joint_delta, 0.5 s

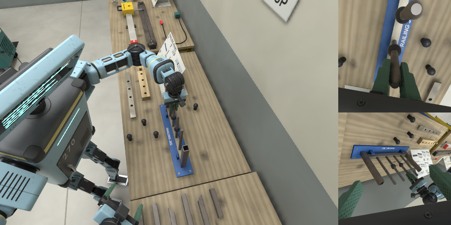R joints -35 118 52 112 152 -56 -33, 409 -192 381, -3 76 -65, -85 33 42, 110. L joints 97 55 -78 99 -92 96 -22, 484 312 249, 2 -3 -100, -91 -41 0, 16. Torso joints 494. Base. Camera 578 -290 1088, -11 56 -82, 98 20 0

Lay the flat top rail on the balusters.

L499499499499497500500550 B500500500
